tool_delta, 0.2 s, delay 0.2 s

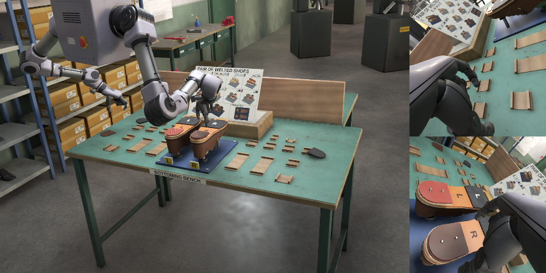R -49 627 1622, 0 100 6, -31 -6 95, 55, tips 15 -1 124, 25 94 125, 5 43 74, -11 40 66, -27 38 59. L -530 692 2034, 8 100 4, -99 8 -10, 41, tips 15 -7 121, 24 -81 117, 5 -44 74, -11 -40 66, -27 -38 60. Base. Camera 837, -3 40 92, 100 7 0

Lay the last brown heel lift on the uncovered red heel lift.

R492487495496495552501t500500500i500501500m500500500r500500500l500500500 L455559558495505555491t500492493i500505495m500500500r500500500l500499500 B500500500
